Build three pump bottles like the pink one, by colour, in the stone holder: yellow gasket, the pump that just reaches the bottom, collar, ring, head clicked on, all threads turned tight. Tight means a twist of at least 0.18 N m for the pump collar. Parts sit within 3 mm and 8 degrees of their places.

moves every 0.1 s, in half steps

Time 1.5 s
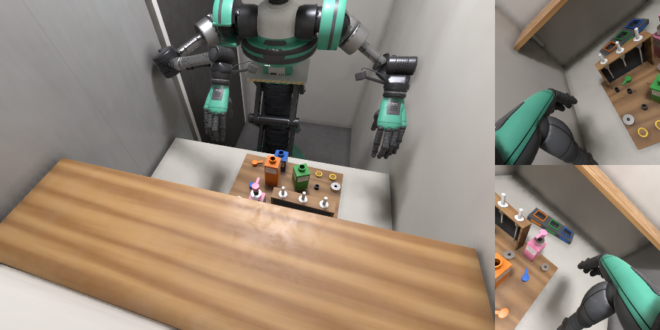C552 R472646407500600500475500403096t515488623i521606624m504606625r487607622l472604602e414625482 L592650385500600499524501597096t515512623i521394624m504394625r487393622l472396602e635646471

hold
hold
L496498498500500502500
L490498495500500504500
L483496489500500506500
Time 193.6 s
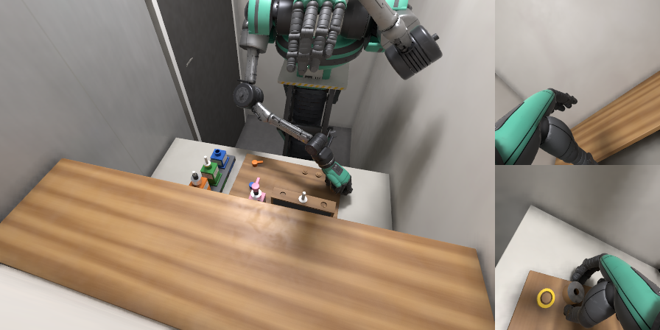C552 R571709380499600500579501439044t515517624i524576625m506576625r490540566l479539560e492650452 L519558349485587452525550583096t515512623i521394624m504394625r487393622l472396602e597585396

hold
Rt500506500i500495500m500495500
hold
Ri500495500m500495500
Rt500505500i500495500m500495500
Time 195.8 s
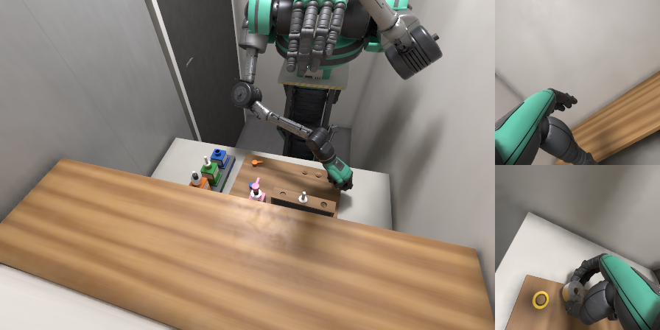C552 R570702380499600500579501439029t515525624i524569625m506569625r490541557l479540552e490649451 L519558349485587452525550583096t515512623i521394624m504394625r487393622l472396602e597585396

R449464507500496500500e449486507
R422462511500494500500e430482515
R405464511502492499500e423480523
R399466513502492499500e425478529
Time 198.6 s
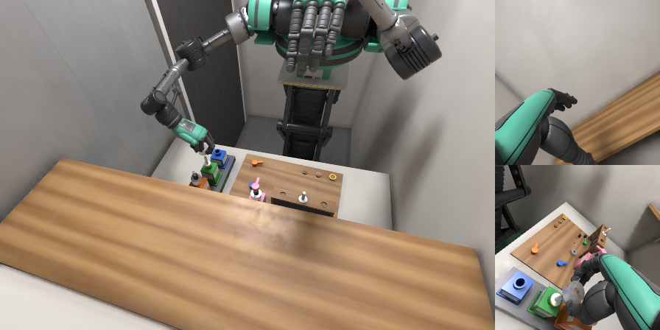C552 R449660396500600500595500470029t515525624i524569625m506569625r490543556l478541551e440619480 L519558349485587452525550583096t515512623i521394624m504394625r487393622l472396602e597586396

hold
R500500500
R500502500
R498512501
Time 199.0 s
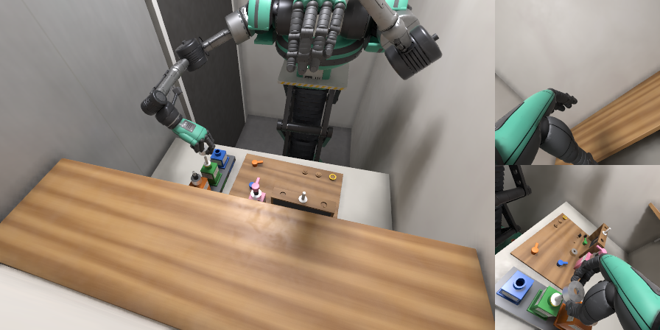C552 R449660396499600500595501470029t515525624i524569625m506569625r490543556l478541551e440619480 L519558349485587452525550583096t515512623i521394624m504394625r487393622l472396602e597586396

R498522501
R498526501
R500522500
R500518500
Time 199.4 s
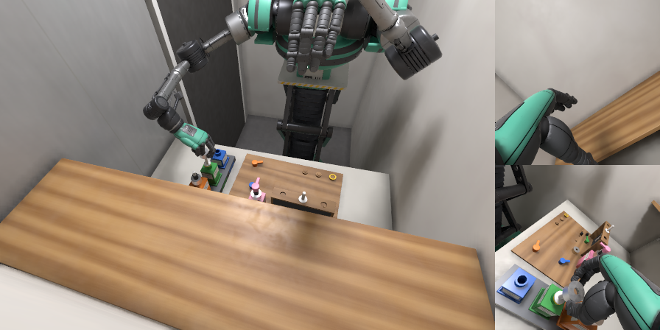C552 R449665396500600500595501470029t515525624i524569625m506569625r490543556l478541551e440620480 L519558349485587452525550583096t515512623i521394624m504394625r487393622l472396602e597586396

R500514500
R500514500
R500514500
hold
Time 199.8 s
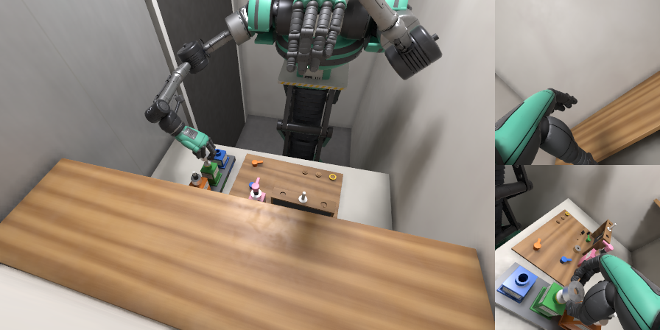C552 R449668396500600501595501470029t515525624i524569625m506569625r490543556l478541551e441621480 L519558349485587452525550583096t515512623i521394624m504394625r487393622l472396602e597586396

hold
R500500500
hold
R500502500t502510498i499495499m500495499l500501500
R501512502t502513497i498494499m500494498
R503524500
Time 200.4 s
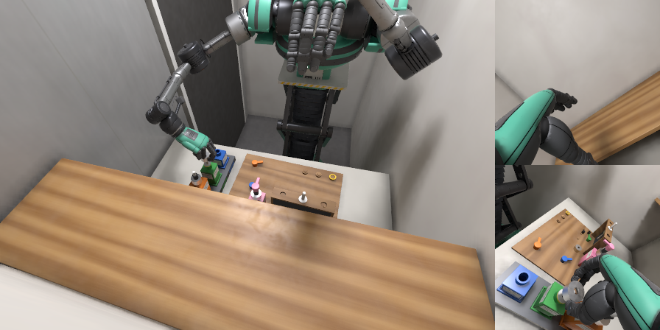C552 R449670396499600500595501470029t516525624i524569625m506569625r490543556l478542551e441622480 L519558349485587452525550583096t515512623i521394624m504394625r487393622l472396602e597586396

R503532500i499493499
R503532500t501512497
R500528500
R500522500t501510498i499495499m500495499
